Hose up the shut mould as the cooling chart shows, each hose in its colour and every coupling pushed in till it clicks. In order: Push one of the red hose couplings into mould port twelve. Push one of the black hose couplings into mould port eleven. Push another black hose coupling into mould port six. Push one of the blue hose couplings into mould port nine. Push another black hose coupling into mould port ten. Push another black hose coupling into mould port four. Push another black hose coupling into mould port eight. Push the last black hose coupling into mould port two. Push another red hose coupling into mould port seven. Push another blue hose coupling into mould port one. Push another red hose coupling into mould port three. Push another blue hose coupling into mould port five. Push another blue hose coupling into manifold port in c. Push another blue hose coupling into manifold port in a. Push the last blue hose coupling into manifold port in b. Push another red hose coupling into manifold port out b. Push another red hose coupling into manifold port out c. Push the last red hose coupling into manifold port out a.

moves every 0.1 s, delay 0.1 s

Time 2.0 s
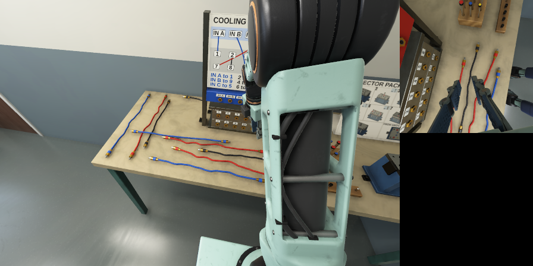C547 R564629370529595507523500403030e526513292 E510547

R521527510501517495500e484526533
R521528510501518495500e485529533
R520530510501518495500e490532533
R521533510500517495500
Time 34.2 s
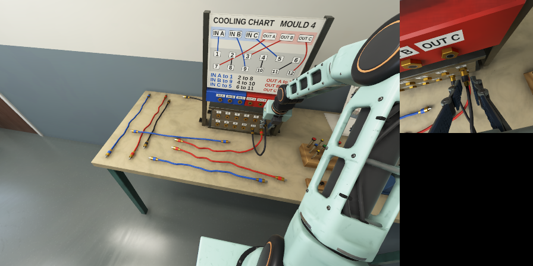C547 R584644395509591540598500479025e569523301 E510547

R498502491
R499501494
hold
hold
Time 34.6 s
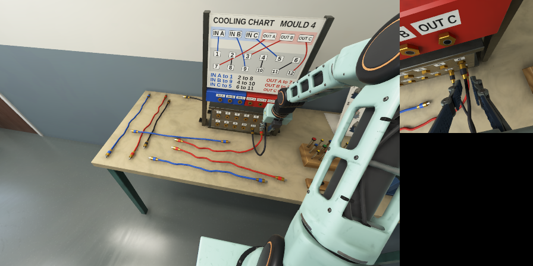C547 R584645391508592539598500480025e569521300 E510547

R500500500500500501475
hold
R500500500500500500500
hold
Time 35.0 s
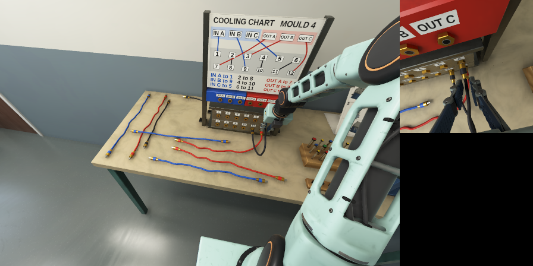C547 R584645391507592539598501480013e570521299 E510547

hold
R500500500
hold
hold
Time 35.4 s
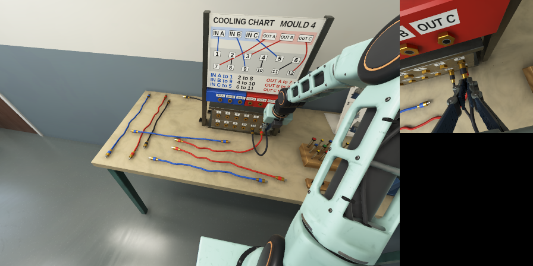C547 R584645391508592539598500480006e569521299 E510547

hold
hold
R501499504501500500500
R501498508502500500500
R502497514503500499500
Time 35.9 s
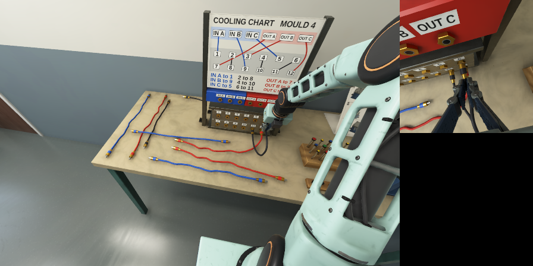C547 R584645391508592539598500480006e570521300 E510547

R503496519505500499500
R504495524506500499500
R505495528507500499500
R505494529
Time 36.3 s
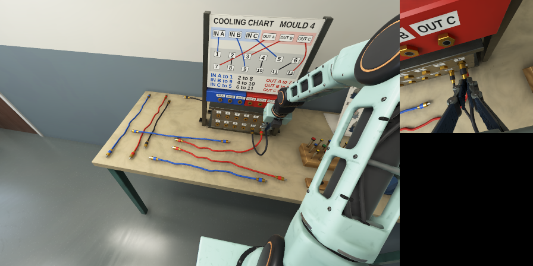C546 R584645393508592539598500480006e570522302 E510547

R505493530
R505493530508499499500
R505494529
R504495522506500499500
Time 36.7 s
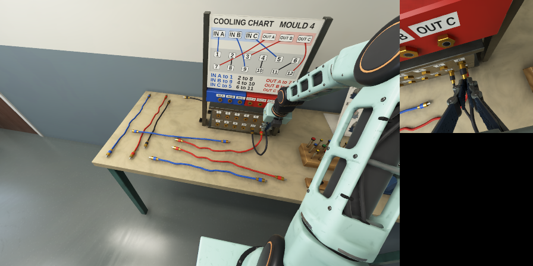C546 R584645394507592539598501480006e570523303 E510547

R503497515503500499500
R502498509502500499500
R501500504501500499500
R501500503
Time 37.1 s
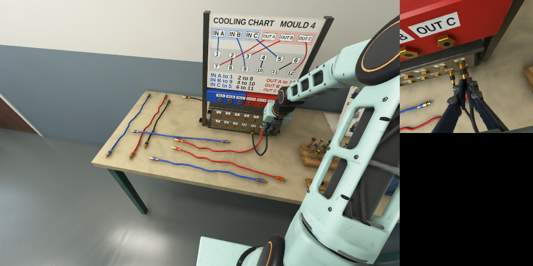C547 R584645392508592538598500480006e570522301 E510547

hold
hold
R500500500500500500500
hold
hold
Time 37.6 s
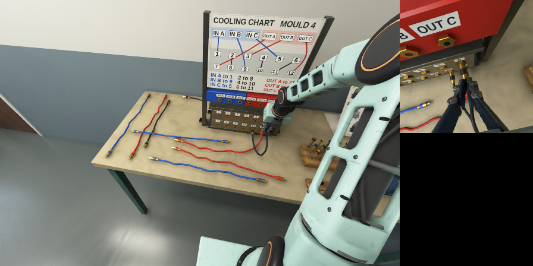C547 R584645392508592538598500480006e569522300 E510547

hold
R500500500500500500518
hold
hold
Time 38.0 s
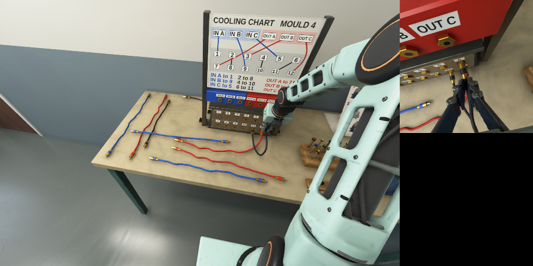C547 R584645392508592539598500480010e569522300 E510547

hold
hold
hold
R498496497
R494485488
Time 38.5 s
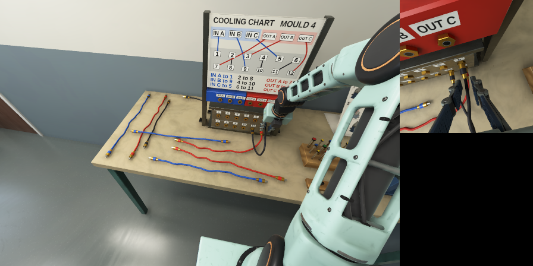C547 R584645391508592539598500480024e569522300 E510547

R487479483500502500500
R477485487500509500500
R472495494500515500500
R473501499500518500500
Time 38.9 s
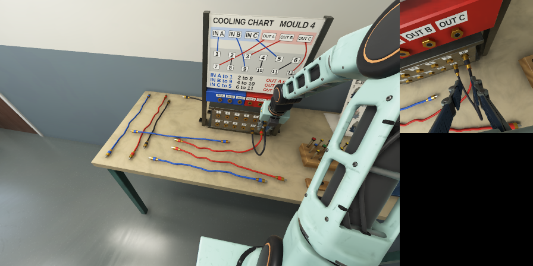C547 R576638386511592538596500471024e562516295 E510547

R478503501500519500506
R480504502500519500500
R480505503500519500500
R480505503500519500500
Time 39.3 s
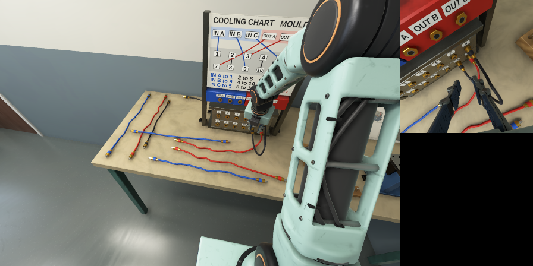C547 R567640386522592534584500446030e545515298 E510547

R481506504500519500500
R481507504500519500500
R480507504500519500500
R480506504500519499500
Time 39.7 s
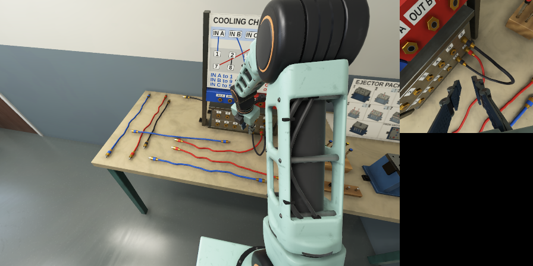C547 R558642388530592526565500424030e533519304 E510547

R481506504500519499500
R481507504501519500500
R481507503501518500500
R480507503500518500500
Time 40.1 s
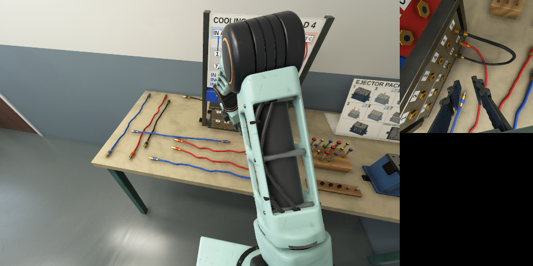C547 R550645390537591517540500408030e522525309 E510547

R481508504500518500500e488518514
R482509504500519500500
R482510503500519500500
R482510503500518500500
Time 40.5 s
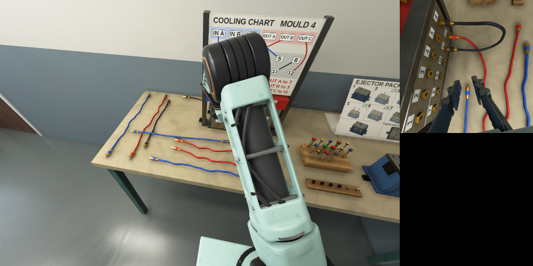C547 R541648391541591505513500401030e516533315 E510547

R484514503500517500500
R487520503500513500500
R491520502500508500500
R495511500
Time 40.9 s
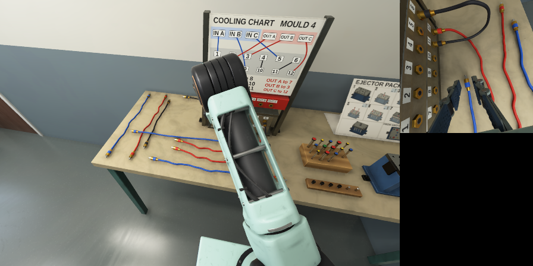C547 R535655393542591496490500401030e511543321 E510547

R499503500
hold
hold
hold
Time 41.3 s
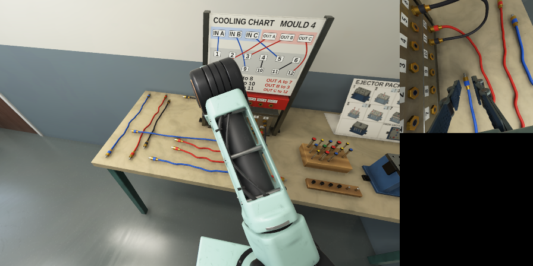C547 R534657393541591495489500401030e510546322 E510547

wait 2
R500499501
hold
R500500500
hold
R500501500
R500511501
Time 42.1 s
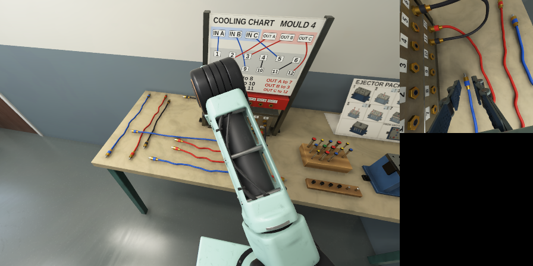C547 R534657393541591495489500401030e511546322 E510547

R501524503
R501528503
R500523502
R500513500
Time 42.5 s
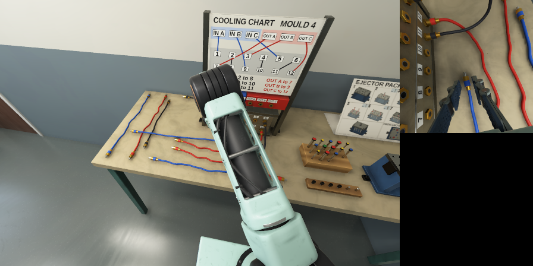C547 R535665394541591495489500401030e510551325 E510547

hold
hold
R500500500500499500470
hold
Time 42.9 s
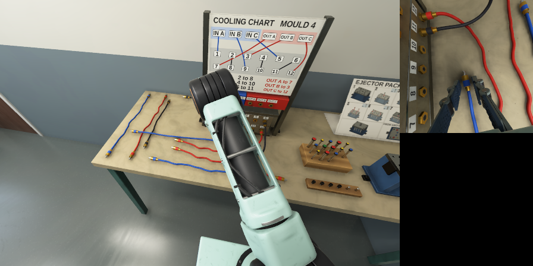C547 R535668394541591495489500401030e510553326 E510547

R500501500500500500500
hold
hold
hold
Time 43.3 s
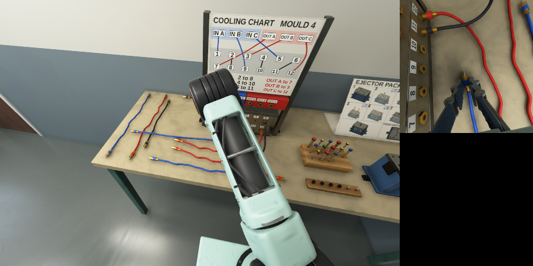C547 R535669394541591496489500401016e510553326 E510547

hold
hold
hold
hold
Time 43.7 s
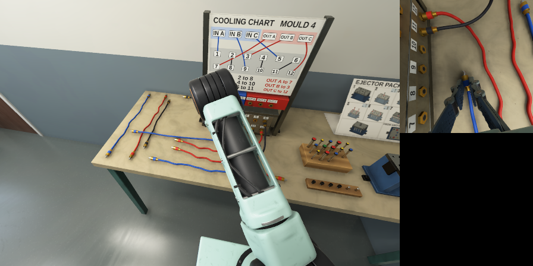C547 R535669394541591496489500401015e510553326 E510547

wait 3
R500501500
hold
hold
R499484500
R497467500
R492454500500498500500
R487451500500497500500
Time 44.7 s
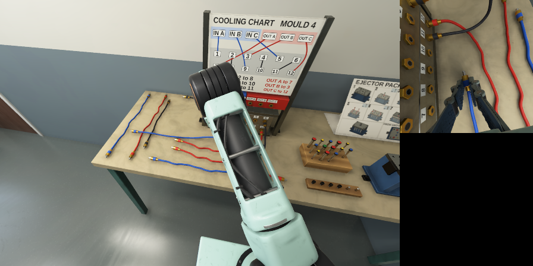C547 R534659394541591496490500401015e510549324 E510547

R482450501500495500500
R479452500499492500500
R476453500499491500500
R474453501500490500500
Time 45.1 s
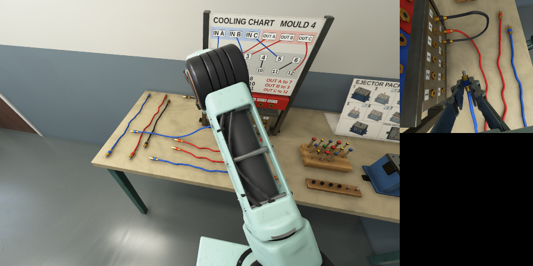C547 R525638394541591500500500400015e509538316 E510547

R474453501500489499500
R474454500500488499500
R473454501500488500500
R474454501500489500500
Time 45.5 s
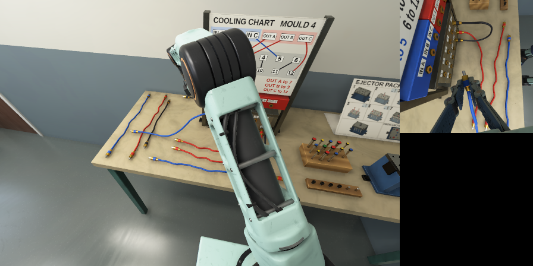C547 R514617394541591508517501401015e508530308 E510547

R474454501500489500500
R474454501499489500500
R474454500499489500500
R475455500500489500500
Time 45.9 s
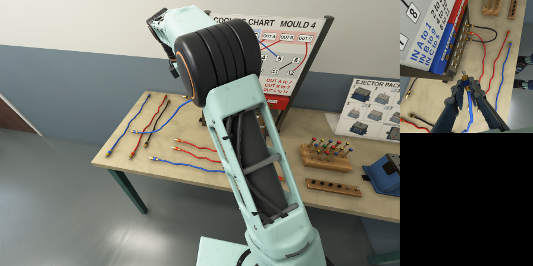C547 R502597395539591514533500406015e507526304 E510547

R477453499500488500500
R483453497500488500500
R502459491500489500500
R522467485500489500500
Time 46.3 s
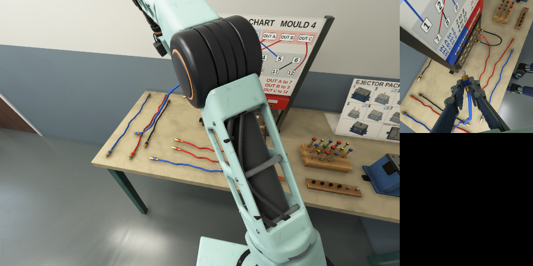C547 R494576394536591521550500413015e507525301 E510547

R539481481500489500500
R547496480500489500500
R549507482500489500500
R547513484499489500500
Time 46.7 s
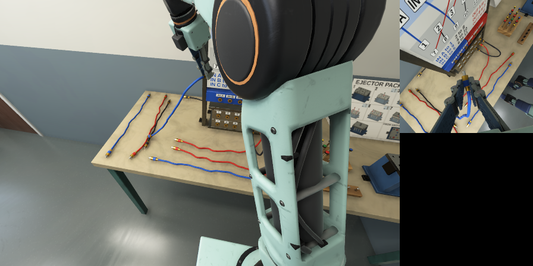C547 R511571386532591527564501423015e518512287 E510547

R544523487499489500500
R539532491499489500500
R531539496500488500500
R524545500500488500500
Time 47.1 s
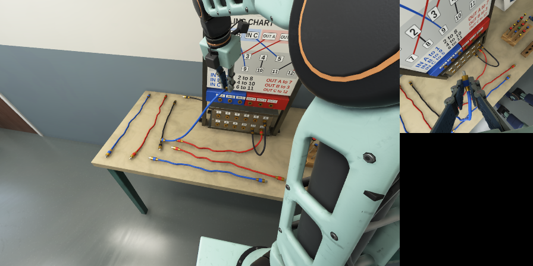C547 R529582381526591531576500435015e530505275 E510547

R518549503500489500500
R513550505500489500500
R510551506500489500500
R509552506500489500500
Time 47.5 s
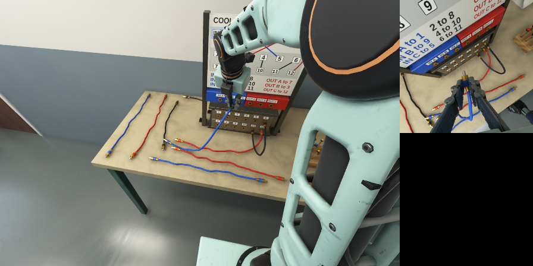C547 R537604382520591535586500450015e532505276 E510547

R510551507500489500500
R510551507500488500500
R509551507500488500500
R510552507500489500500
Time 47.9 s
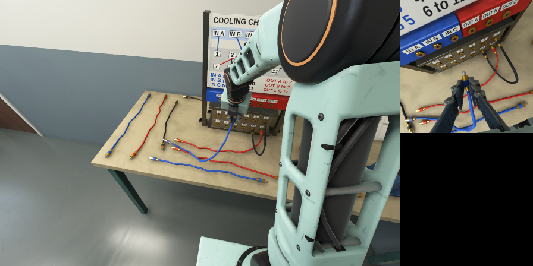C547 R541626385514591538594500465015e532509286 E510547

R510550509500491500500
R510550512500493500500
R510546518501495500500
R509540522501497501500
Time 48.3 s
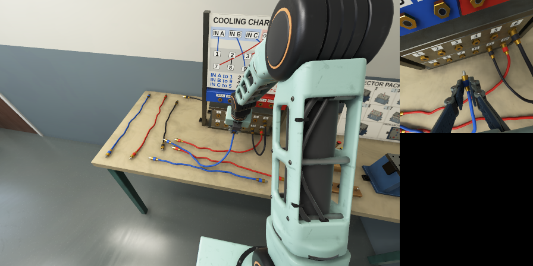C547 R545649390509592539597500478015e535517302 E510547

R507528523500498501500
R505517520
R502508512
hold
